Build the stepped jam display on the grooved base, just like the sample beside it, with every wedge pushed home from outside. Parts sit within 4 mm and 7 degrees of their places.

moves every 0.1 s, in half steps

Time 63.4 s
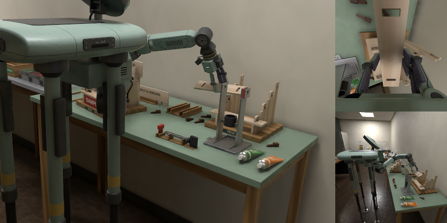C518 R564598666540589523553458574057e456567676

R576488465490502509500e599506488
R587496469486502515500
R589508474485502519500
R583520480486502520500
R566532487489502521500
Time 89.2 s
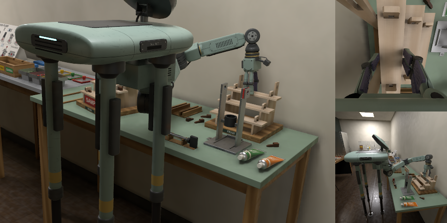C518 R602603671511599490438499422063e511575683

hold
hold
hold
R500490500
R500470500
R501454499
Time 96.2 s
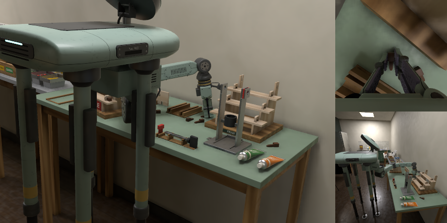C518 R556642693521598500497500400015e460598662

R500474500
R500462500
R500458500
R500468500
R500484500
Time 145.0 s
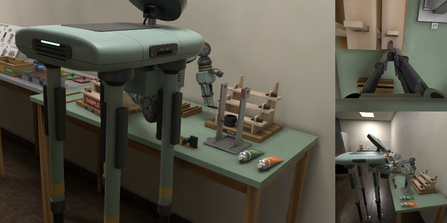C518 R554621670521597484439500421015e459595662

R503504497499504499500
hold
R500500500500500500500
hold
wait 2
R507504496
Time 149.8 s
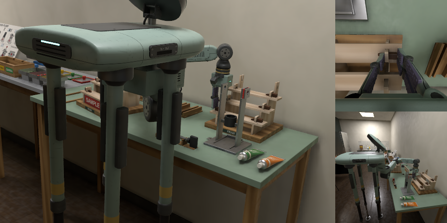C518 R563621662500600500422500562031e475575664

R500502500500500500507
hold
hold
hold
R500496500
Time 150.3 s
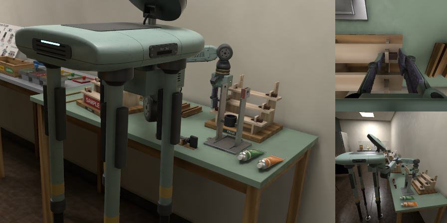C518 R563621662500600500422500562038e474575664

R500478500
R499460499
R493450495
R489454491
R492470494
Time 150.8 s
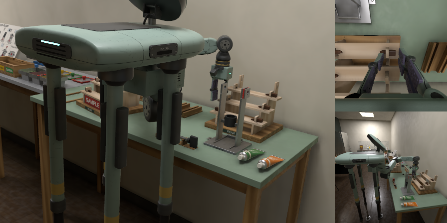C518 R562611661500600501422500562038e474571662

hold
hold
hold
R494490505501488499500
R485480511504474496500
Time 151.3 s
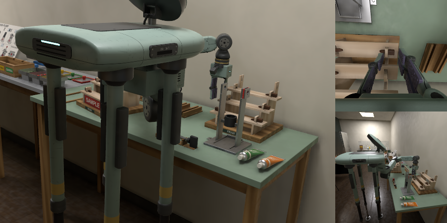C518 R561609662500600501418500558038e473570662

R476480519507466493500
R468488524509464492500
R463494528507464493500e452488477
R462498529506464492500e450490475
R460500531506462492500
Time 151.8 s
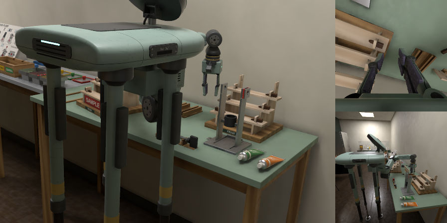C518 R552607668506599509404503528038e462566656

R459502529506462492500
R459504529506464495500
R459504529506462495500
R458506531503462494500
R458508528503462494497
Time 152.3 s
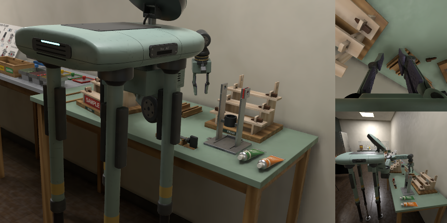C518 R541608676507599515401508494038e451566650

R458510528503462494500
R458508528503462494500
R458508528502462493500
R459510526502462493500
R458512525500462494500
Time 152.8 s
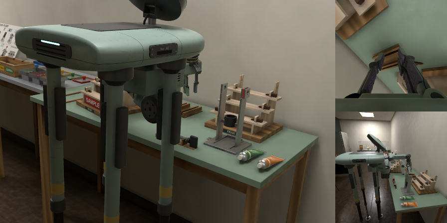C518 R530611683507598520410515460035e442567644

R458512525500462494500
R459512524500462494500
R461514522499462496500
R461514522499462496500
R461514522497462494500
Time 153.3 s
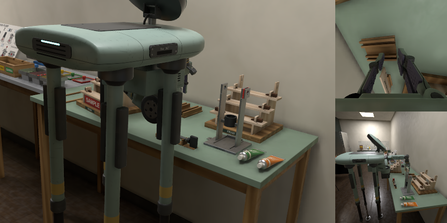C518 R519614689505598521430518431035e436568639

R462514521497462494500
R462514521496462496500
R462514518496462496500e487522498
R462516518496462496500e486534502
R464518517496462496500
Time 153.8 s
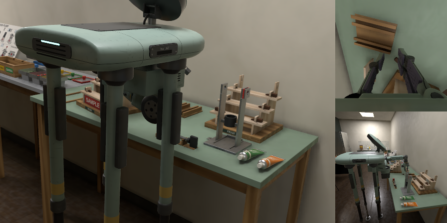C518 R509618695502598518459518411035e432572637

R465516515493462495497
R467516514493464495500
R468518513492464497500
R470518514492462497500
R470518511492462497500
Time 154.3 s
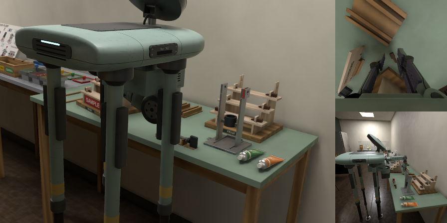C518 R501623698501599512492512401032e430574635

R471518510492462497500
R473518509490464498500
R476520509489462499500
R478522506490464498500
R484522504492466500500
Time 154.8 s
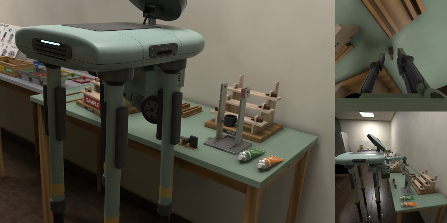C518 R494628700501600503526503403032e430575635

R490520501492472500500
R497512500496484501500
hold
hold
hold
hold
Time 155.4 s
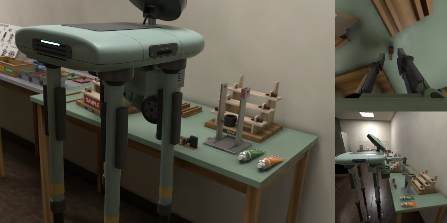C518 R494630700500600500535500406032e430575636

R500522500500502497500
R501544501500504497500
R501550501
R501540501
R500532500
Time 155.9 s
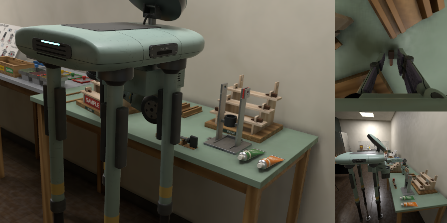C518 R494639701501600500534500406032e429579637

R500530500
R500518500
R500506500
hold
R500500500500500500468
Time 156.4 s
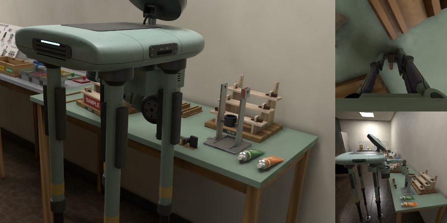C518 R494643701501600500534500406032e429581637

hold
hold
hold
hold
hold
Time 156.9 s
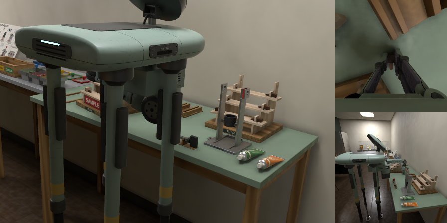C518 R494643701501600500534500406016e429581637

hold
hold
R500490500
R500474500
R500462500
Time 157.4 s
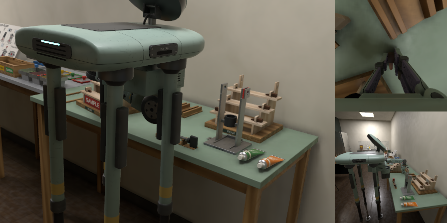C518 R494640701501600500534500406015e429580637

R500460500
R500468500
R500484500
hold
hold
hold
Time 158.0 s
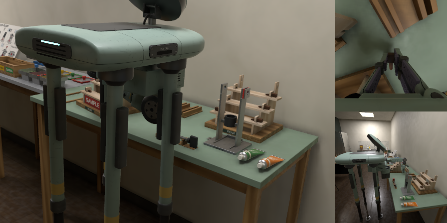C518 R494634701501600500534500406015e430577636

R507488499503488500500
R517474498508476500500
R526470496513468499500
R533474494513466496500
R538478495512464495500
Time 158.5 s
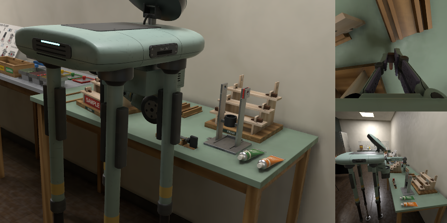C518 R499629700501600508553506415015e431572635

R541482495510464493500e510494508
R544484492510464493500e508512515
R546486491509464492500e511506515
R547484492508464490500e515490511
R549484491506464489500e515488511
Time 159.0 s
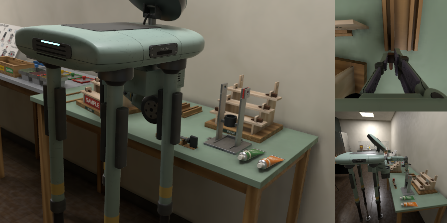C518 R510624698503598517578508438015e434571637

R547486489505462490500e517508522
R547486489503462489500e517514525
R547486489502464490500e522500521
R549484488501464489500
R550486487501464489500
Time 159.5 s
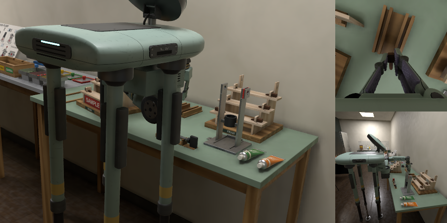C518 R523620695506598521595502468015e439570643

R549486488498464489500e526498522
R549486488498462489500e528516531
R549486488495462488500e531508528
R547486487495464491500e533490521
R547484487495464491500
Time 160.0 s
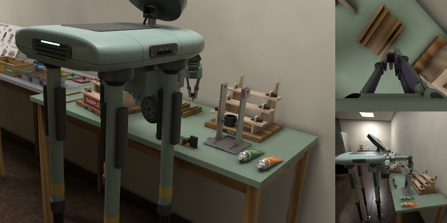C518 R536617692508598521600492501015e447570649

R547486487492464491500e537490520
R546486485490464492500e540510529
R547486484490464492500e543510529
R546486485490464495500e544494522
R545484484489462497500
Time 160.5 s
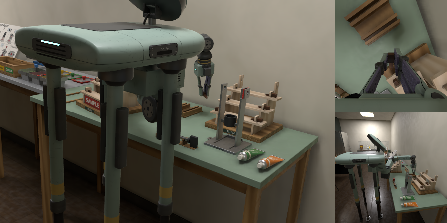C518 R548613688508598515593487534015e458569655

R545486484489464497500
R543488485487464498500
R540490485487464501500
R539492483489464502500e550492514
R538496482487464504500e550512522
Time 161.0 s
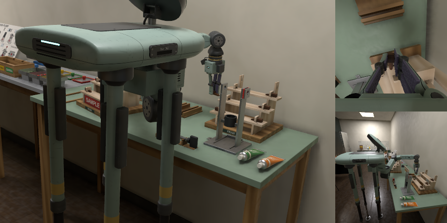C518 R559610684504600507576493564015e470564658

R530504486488468505500e543516520
R522510488491474505500e532506511
R512508492496484501500
hold
R500500500500500500500
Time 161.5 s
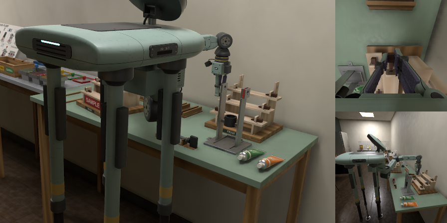C518 R564611681501600500562499578015e477566661

hold
hold
R506506497
R512510492501500501500
R516510488
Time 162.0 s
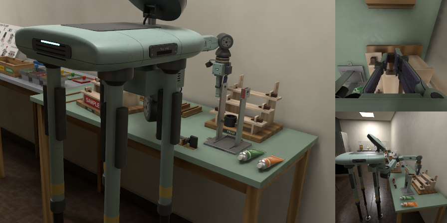C518 R566612680500600501563499578015e478566661

R516504488500500500510
R510500493
hold
R500500500
R499498499
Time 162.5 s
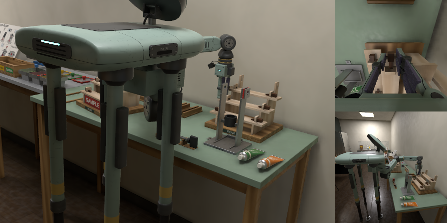C518 R568612679500600501563500578025e480566662

R500484497
R502468493
R502466482
R501474472499508501509
R501486480499544501500
